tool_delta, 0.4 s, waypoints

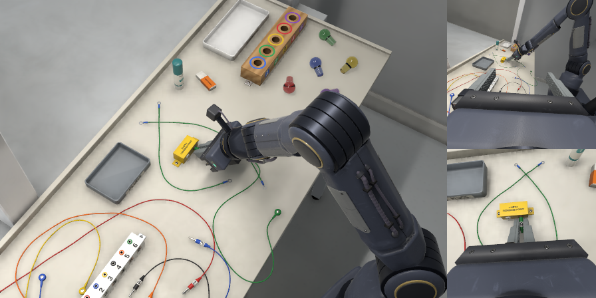R -25 1075 662, -55 77 34, 53 0 85, 8. L -164 850 194, 43 15 89, 89 -20 -40, 110. Camera 1094, 2 85 53, 100 -2 0

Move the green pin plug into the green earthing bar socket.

R490500493500500500492 L500500500500500500500
